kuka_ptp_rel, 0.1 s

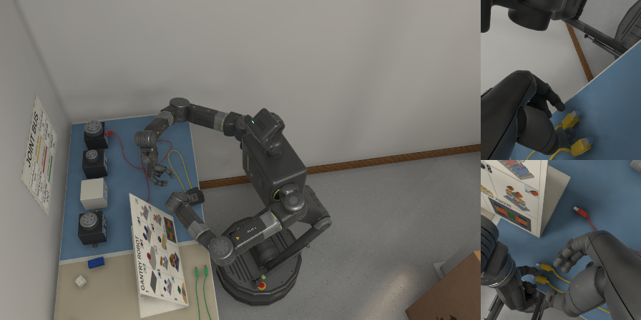R joints 91 49 -69 96 -74 98 -110, 424 -172 193, -62 43 -66, 71 -6 -70, 32, tips 15 23 124, 23 70 125, 6 70 125, -10 40 66, -22 40 60. L joints 81 9 -90 85 -58 75 57, 335 -119 30, 2 -50 -86, 100 -4 4, 15, tips 15 -26 124, 15 -68 125, 6 -44 74, -10 -40 66, -21 -39 59. Torso joints 277. Base. Camera 606 848 1652, -28 -54 -79, -90 43 3

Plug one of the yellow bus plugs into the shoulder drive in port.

R: GRIP(32.3)
L: PTP_REL {A1 -0.29, A2 -0.17, A3 -0.19, A4 -0.24, A5 -0.21, A6 -0.19, A7 -0.20}
L: GRIP(15.4)
